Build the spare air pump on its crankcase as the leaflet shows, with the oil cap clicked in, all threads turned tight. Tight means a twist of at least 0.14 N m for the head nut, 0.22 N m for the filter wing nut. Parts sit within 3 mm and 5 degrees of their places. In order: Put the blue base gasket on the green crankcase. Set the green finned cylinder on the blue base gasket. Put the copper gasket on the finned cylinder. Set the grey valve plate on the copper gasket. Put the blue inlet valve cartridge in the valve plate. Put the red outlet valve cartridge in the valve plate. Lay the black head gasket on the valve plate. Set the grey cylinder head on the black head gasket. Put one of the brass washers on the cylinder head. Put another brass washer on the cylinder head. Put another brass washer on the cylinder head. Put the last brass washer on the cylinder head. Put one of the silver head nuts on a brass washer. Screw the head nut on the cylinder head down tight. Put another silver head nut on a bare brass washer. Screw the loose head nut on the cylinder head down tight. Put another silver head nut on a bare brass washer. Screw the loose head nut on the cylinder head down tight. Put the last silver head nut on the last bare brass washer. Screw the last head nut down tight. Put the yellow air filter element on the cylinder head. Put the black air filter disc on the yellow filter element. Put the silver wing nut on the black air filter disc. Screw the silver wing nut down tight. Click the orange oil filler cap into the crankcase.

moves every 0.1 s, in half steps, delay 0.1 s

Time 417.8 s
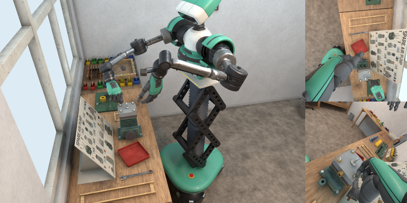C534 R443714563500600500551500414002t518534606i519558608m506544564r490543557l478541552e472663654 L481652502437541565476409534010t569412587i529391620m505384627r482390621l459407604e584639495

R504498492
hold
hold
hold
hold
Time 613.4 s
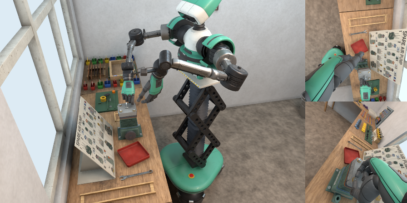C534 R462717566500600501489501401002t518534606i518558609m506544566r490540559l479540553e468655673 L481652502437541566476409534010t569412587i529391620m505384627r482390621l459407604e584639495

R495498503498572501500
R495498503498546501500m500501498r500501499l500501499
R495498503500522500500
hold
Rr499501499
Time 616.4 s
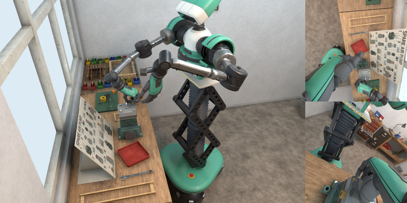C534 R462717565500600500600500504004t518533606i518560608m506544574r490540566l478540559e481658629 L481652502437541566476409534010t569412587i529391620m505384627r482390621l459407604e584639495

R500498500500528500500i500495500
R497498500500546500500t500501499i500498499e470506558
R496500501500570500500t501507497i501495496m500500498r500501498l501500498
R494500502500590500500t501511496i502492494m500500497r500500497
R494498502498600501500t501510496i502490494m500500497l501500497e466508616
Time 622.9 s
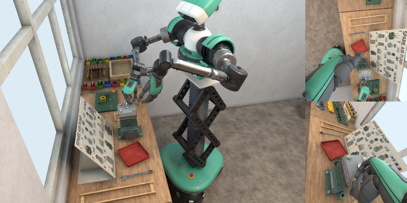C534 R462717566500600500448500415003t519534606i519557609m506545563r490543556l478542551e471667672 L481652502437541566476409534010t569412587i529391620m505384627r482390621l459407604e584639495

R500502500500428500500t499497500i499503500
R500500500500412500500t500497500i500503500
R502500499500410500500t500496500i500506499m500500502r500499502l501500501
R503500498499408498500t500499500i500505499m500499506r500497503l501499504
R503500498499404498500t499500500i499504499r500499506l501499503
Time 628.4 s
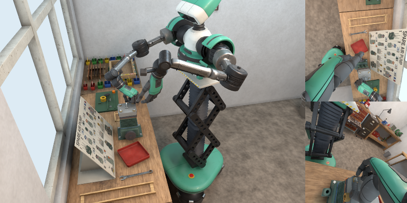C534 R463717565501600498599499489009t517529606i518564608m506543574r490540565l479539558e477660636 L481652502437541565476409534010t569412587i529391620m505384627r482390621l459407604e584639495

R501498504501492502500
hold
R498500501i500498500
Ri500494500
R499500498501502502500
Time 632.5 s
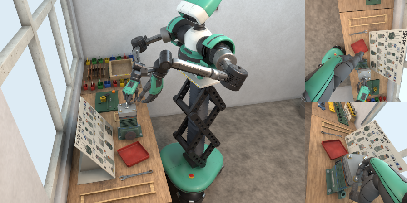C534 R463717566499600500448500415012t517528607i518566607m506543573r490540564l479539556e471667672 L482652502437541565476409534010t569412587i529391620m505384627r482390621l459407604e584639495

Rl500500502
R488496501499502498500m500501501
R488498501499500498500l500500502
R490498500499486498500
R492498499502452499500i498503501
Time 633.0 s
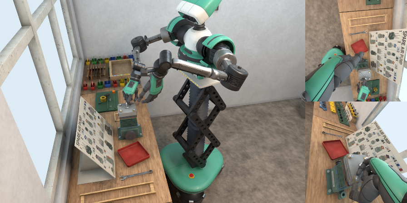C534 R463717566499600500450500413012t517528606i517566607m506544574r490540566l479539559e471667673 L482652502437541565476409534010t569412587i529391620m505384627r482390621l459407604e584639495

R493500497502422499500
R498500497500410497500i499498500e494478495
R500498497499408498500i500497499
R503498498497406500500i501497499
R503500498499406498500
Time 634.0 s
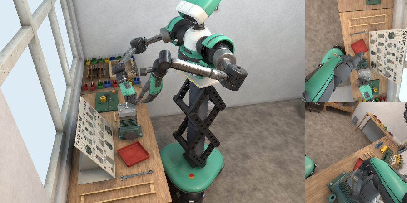C534 R462717566500600499554499416011t517529606i518566608m506544574r490540566l479539559e471665664 L481652502437541565476409535010t569412587i529391620m505384627r482390621l459407604e584639495

R501502494501452502500l501501501
R500502493502444499500
R499500496502450499500
R502500499500470500500
Rl500499499
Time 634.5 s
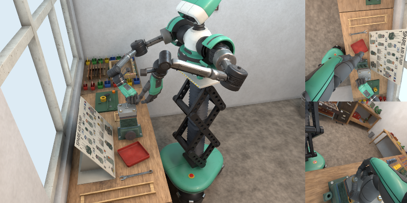C534 R462717564500600499582499443011t517529606i518566608m506544574r490540566l479540560e473665652 L481652502437541566476409534010t569412587i529391620m505384627r482390621l459407604e584639495

hold
hold
hold
hold
Rt500505500i500495500
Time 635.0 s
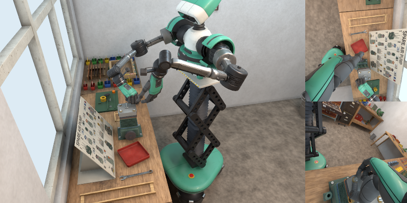C534 R462717565500600499583499444011t517529606i518566608m506544574r490540566l479539559e473665651 L481652502437541565476409534010t569412587i529391620m505384627r482390621l459407604e584639495

hold
Ri500495500
Ri501495500
Rt500496500i501495500
Rt500496500i501495500
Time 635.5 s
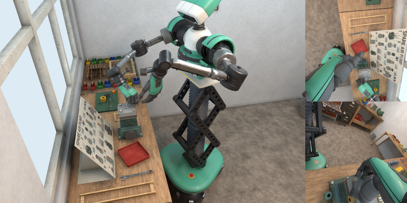C534 R462717565500600499583499444004t517532607i518559608m506544574r490540566l479539559e473665651 L481652502437541565476409534010t569412587i529391620m505384627r482390621l459407604e584639495

Rt500502498i500496498
Rt502513494i502489493m500500497r500500498l500501498
Rt503521489i504483487r500500497l500500497
Rt503521488i505481486m500500497
Rt503522487i505479485m500500497r500500497l501500497
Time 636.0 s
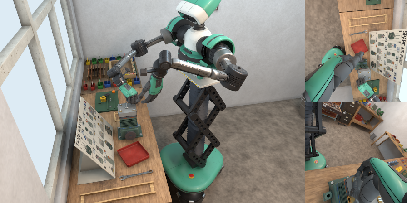C534 R462717565500600499583499444002t518533606i519557608m506544572r490540563l479539557e473665651 L481652502437541566476409534010t569412587i529391620m505384627r482390621l459407604e584639495

Ri505479485m500500497r500500497
R498500501500510500500m500500497l501501498
R498500501500528500500m500500497r500500497l500500498e491498533
R498500501500542500500
R498500501500546500500i505479484m500500497r499501497l500500498
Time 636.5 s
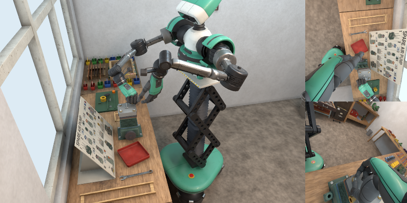C534 R462717565500600500574500433002t518534606i518558609m506544567r491540560l479539554e472665654 L481652502437541566476409534010t569412587i529391620m505384627r482390621l459407604e584639495

R498500501500548500500
R498500501500548500500m500500497l500501499
R498500501500548500500
R498500501500546500500m500501498r500501499l500501499
R498500501499536498500e496490525
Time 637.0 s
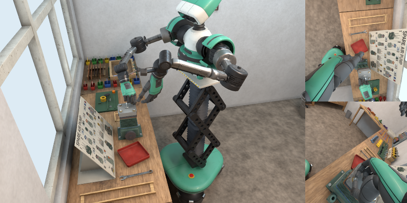C534 R462717565499600500535500406002t518534606i518557609m506544563r490541557l479540552e470664668 L481652502437541566476409534010t569412587i529391620m505384627r482390621l459407604e584639495

R498500501499518498500
hold
Rt502521486r500501499l500501500
hold
R498500501500520500500
R498500501500556500500e502502523
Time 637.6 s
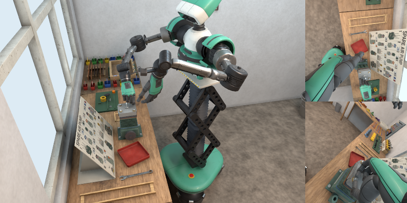C534 R462717565500600500527500404002t518534606i518558609m506545563r490542556l478542551e470663669 L481652502437541566476409534010t569412587i529391620m505384627r482390621l459407604e584639495

R500500503500584500500e511534526
R498500504500598500500e522560514
R498500504500590500500
R497498502500562500500
R497498502500532500500
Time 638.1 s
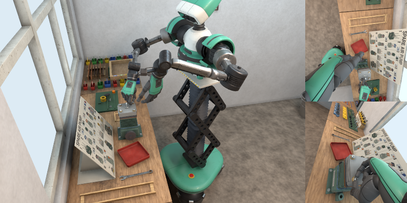C534 R462717566500600500460500408002t518534607i518557609m506545563r490542556l478542551e473671673 L481652502437541566476409534010t569412587i529391620m505384627r482390621l459407604e584639495

R497498502500512500500
hold
hold
R497498500500496500500t501518489i504481486
R497500500500486500500t501508496i502491495
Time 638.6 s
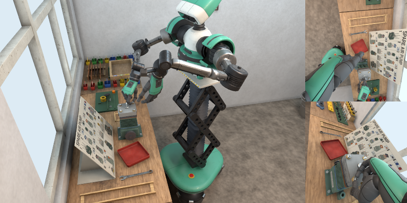C534 R462717566499600500447500415002t518534607i518557609m506545563r490542556l478542551e473672672 L481652502437541566476409534010t569412587i529391620m505384627r482390621l459407604e584639495

R497500500500452500500t500499500i500501500
R502500499500416500500e482456510
R502500499500402500500t500498500i499502500e479442498
R499500498499406498500t500497500i500502500
R500500497499408498500t500495500i500504499m500500501r500500501
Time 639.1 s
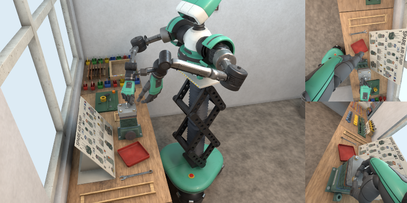C534 R461717566499600501503501400005t518533606i518560609m506545563r490542556l478542551e470664671 L481652502437541565476409534010t569412587i529391620m505384627r482390621l459407604e584639495

R503500498499402498500i499506499m500499505r500498503l500500503
R506498498499396498500t500498500i499505499m500498507r500498506l500499504
R506498498499392498500t499500500i499502500m500498508r500499504l501497504
R508502494499386498500m500500506r500500503l501498506
R504502495500384500500i500499500m500500504r500500502l500500504
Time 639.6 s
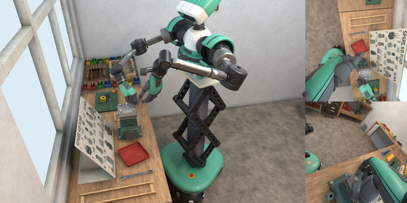C534 R462717566500600499575500434011t518528606i517566608m506543570r490541561l478540554e472666656 L481652503437541565476409535010t569412587i529391620m505384627r482390621l459407604e584639495

R508500497502392499500r500500502l500500503e552452364
R506496501503432500500r500500502l500500502e538458410
Rm500500501r500500502
R498498504501496502500r500500502
Rr500500502
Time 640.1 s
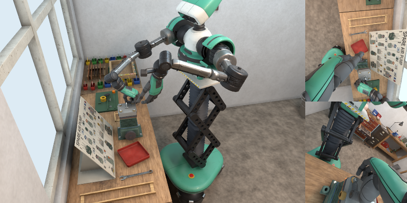C534 R463717565501600500600499501010t517529606i517565608m506543574r490541564l479539559e481658630 L481652502437541566476409534010t569412587i529391620m505384627r482390621l459407604e584639495

hold
Rt500503500i500497500
Rt500505500i501495500
R500500500500502500500i501495500
R500500503500506500500t500502500i501495500
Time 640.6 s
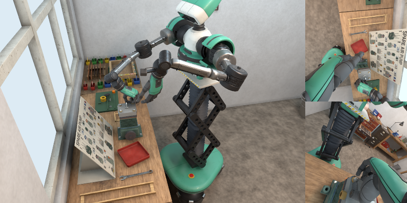C534 R463717565501600500600499501006t517532607i518562608m506543574r490541566l479539560e481658630 L481652502437541566476409534010t569412587i529391620m505384627r482390621l459407604e584639495

R500500503500512500500t500497500i500495500
R500500500500528500500i500495500
R499498498500546500500i500494500
R497498500500558503500t501504499i501497498
R496500501498566501500t501511496i502492494m500500498r500500498l500500498
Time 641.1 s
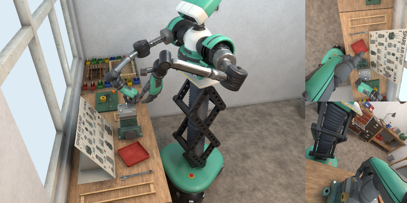C534 R463717565500600500597500475005t517529607i518556609m506543574r490541566l479539560e475661641 L481652502437541566476409534010t569412587i529391620m505384627r482390621l459407604e584639495

R494500502500570500500t502516492i503487490m500500497r500500497l501500497e474508582
R495498503500570500500t502516492i503484489m500500497
R497498502500570500500t502516491i504482488m500500497r500500497l501501497
R497498502497572500500m500500497r500500497
R498498504498572501500t501516491m500500497l500500498e490490566
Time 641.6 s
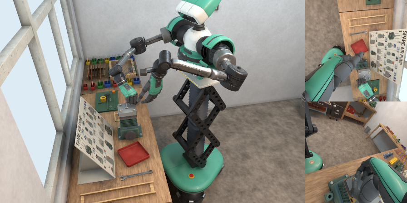C534 R462717565500600500569501427002t518533606i519557609m506543571r490540563l479539557e471662658 L481652502437541566476409534010t569412587i529391620m505384627r482390621l459407604e584639495

R495500503500574497500m500500497r500500497l499500498
R495500503500572497500m500500497l500500498
R498500504499572498500m500500497r500500497l500501498
R498500504500572500500
R498500504500570500500m500501498r499501498l500501498e496480512
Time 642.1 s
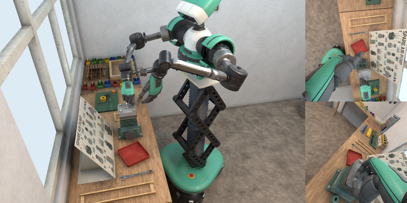C534 R462717565500600500503500400002t518533607i518557610m507543565r491540558l479541553e469658672 L481652502437541566476409534010t569412587i529391620m505384627r482390621l459407604e584639495

R498500504501570502500
R498500504501568502500
R498498504500552500500m500501498r500501499
R500498503500534500500
R498498501501516502500t501514492i504484488r500501499l500501499
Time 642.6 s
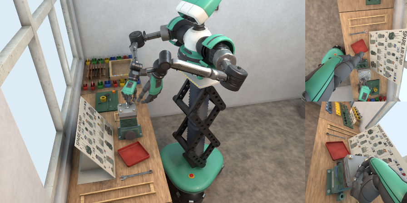C534 R462717566500600500451500413002t518533607i518557610m507545563r490542557l478541551e469658672 L481652502437541566476409534010t569412587i529391620m505384627r482390621l459407604e584639495

Rt501516490i504482486r500502499
hold
hold
R500498500500498500500t501512493i503486490
R500498500500488500500t500504498i501495497
R500500500501460502500t500499500i500501500r500499500e496476508
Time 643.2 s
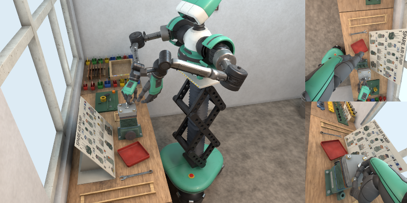C534 R462717566500600500448500415002t518533607i518557610m507545562r490543556l478542550e469658671 L481652502437541566476409534010t569412587i529391620m505384627r482390621l459407604e584639495

R500500500501434502500t500498500
R502500499500422500500t500497500i500502500
R502500499500420500500t500497500i500502500
R502500499500420500500t499495500i499507499m500499502r500500502l500499501
R503500500500416500500t499497500i499509498m500499506r500499504l501497503
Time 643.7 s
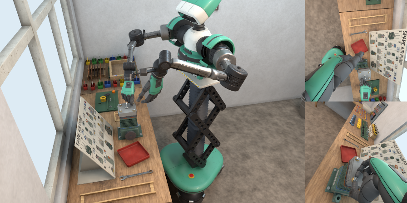C534 R461717565499600500507500400007t518530607i518560610m507545562r490542556l478542550e468656670 L481652502437541565476409534010t569412587i529391620m505384627r482390621l459407604e584639495

R504502499499408498500t499500500i499506498l500498504e506520445
R503500498499402498500i500501499m500500506r500498506l501498506
R503498498500394500500m500500506r500500504
R508502497500388500500i500498500m500500505r500500504l500500505
R507504495500384500500m500500504r500500502l500500503
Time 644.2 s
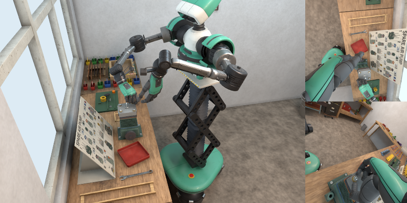C534 R462717565500600499582500443011t517529607i518566608m507544572r490541563l479539557e472660649 L481652503437541565476409535010t569412587i529391620m505384627r482390621l459407604e584639495

R506502498500392500500r500500502
R506498501503432500500
R502496503504474502500r500499502
hold
hold
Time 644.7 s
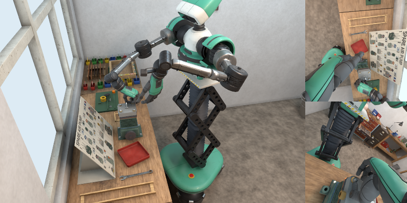C534 R463717565501600499600499501010t517529607i517565608m507544574r490540566l479539559e481658630 L481652502437541566476409534010t569412587i529391620m505384627r482390621l459407604e584639495

hold
hold
Rt500505500i500495500
R500500500500502500500
R500500500500506500500i500495500e497494509
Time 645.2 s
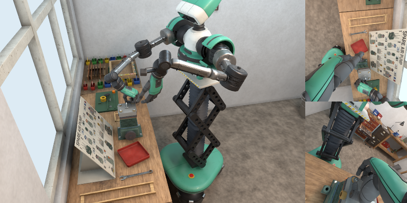C534 R463717565500600500600500501009t517530607i518564608m507544574r490540566l479539559e481658630 L481652502437541566476409534010t569412587i529391620m505384627r482390621l459407604e584639495

R498500501500514500500t501498500i501495500
R500500500500528500500i501495500
R500500500500544500500i500497500
R498498501498558501500t500506497i501495497m500500499r500501499l500500499
R497498502498566501500t501513494i502490493m500500497r500500497l500500498e465506586
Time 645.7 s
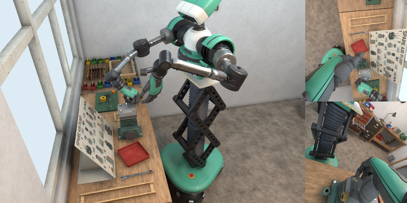C534 R463717565500600500597500476005t518530607i518557609m507544574r490540566l479539559e475659641 L481652502437541566476409534010t569412587i529391620m505384627r482390621l459407604e584639495

R494498502499570498500t501517491i503486490l501500497
R496498501499572498500m500500497r500500497
R497498502500572500500t502517491i503483489m500500497r500500497l501501497
R497498502500570500500m500500497e486488568
R497500502500570500500m500500497r500500497l500500498
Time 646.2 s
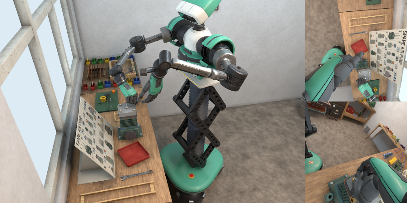C534 R462717565500600500563500423003t517533607i519557609m507544570r491540562l480540556e469659662 L481652502437541566476409534010t569412587i529391620m505384627r482390621l459407604e584639495

R494502502500572500500i503483488m500500497r499500497l500500498
R496500501500572500500
R497500502500570500500t504517490m500500497r500501497l500501498
R497500502500570500500e495464518
R497500502500570500500
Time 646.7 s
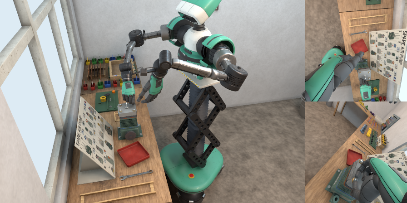C534 R462717565499600500504500400003t517533607i519557609m507544565r490540558l479540552e467651671 L481652502437541566476409534010t569412587i529391620m505384627r482390621l459407604e584639495

R498500504500570500500m500501498r499501499l500501499
R498500504499568498500
R500500503499552498500
R500500503500534500500r500501499l500501499
R498500501500516500500
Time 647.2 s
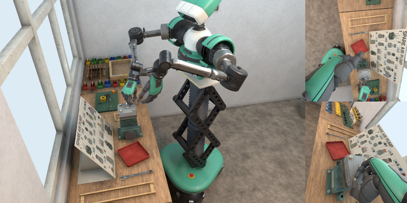C534 R462717566500600500451500413003t518533607i518557609m507545563r490541557l479541551e467651670 L481652502437541566476409534010t569412587i529391620m505384627r482390621l459407604e584639495

R498498501500506500500t501515491i503484489r500502499
Rt501516491
Rt501514492i503485490
Ri502486490
Rt501511493i502488492m500500499
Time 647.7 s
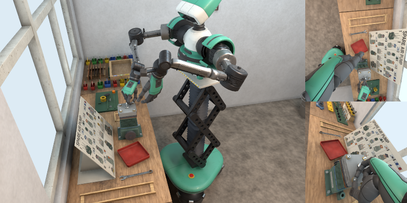C534 R462717566500600500446500416003t519533607i519557609m507545563r490543556l478542550e467651670 L481652502437541566476409534010t569412587i529391620m505384627r482390621l459407604e584639495

R500500500500498500500t500507496i501492495
R500500500500494500500t500501499i500498499m500500501
R500500500500482500500t500499500i501501500m500500501e499488506
R500500500502456499500t500498500i501502500e498472504
R500500500502434499500t500497500i500502500
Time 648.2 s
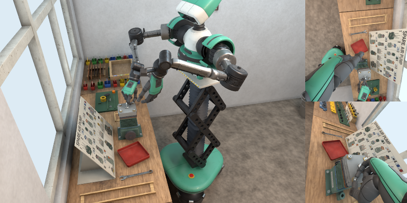C534 R462717566499600500452500412004t519533607i519558609m507545563r490543556l478542550e467651670 L481652502437541566476409534010t569412587i529391620m505384627r482390621l459407604e584639495

R500500500500426500500t500497500i500503500
R502500499499426498500t499496500i499506500m500499503r500498502l500498502
R500500497499426498500t499499500i499505499m500499507r500499504l500499503
R502500496497420500500m500498507r500498507l501498506e507558475
R503500498498410501500m500500506l501499503
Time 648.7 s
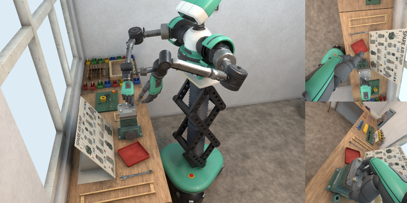C534 R461717565500600501514501401011t518528607i518564609m507544566r490542558l478541552e467651669 L481652502437541565476409534010t569412587i529391620m505384627r482390621l459407604e584639495

R503500500500402500500m500500504r500500504l501498503
R504498499500394500500m499501503r500500502l500499503
R509502496499402498500r500500502
R505502497502442499500m500500501r500500502
Rm500500501r500500502l500500502
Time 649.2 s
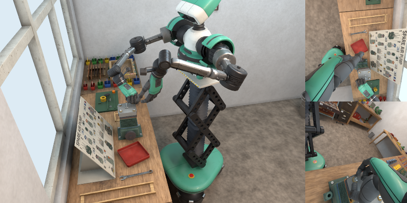C534 R462717565501600498587499451011t518529607i518565608m506544573r490541564l478539558e472660648 L481652502437541565476409534010t569412587i529391620m505384627r482390621l459407604e584639495

R500500503r500499501
hold
hold
R500500500500504500500t500501500i500499500
R500500497500506500500t499505500i500495500
